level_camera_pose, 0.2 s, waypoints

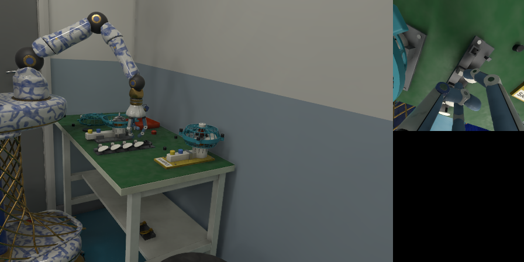R -261 446 1438, 0 100 0, 58 0 -82, 29, tips 0 29 103, 17 9 147, -16 10 147. Base. Camera 509, 2 27 96, 100 -9 0
R435612610500600500558500418029t500500500i500500500m500500500 B500500500

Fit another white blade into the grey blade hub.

R435616610500600500558500418029
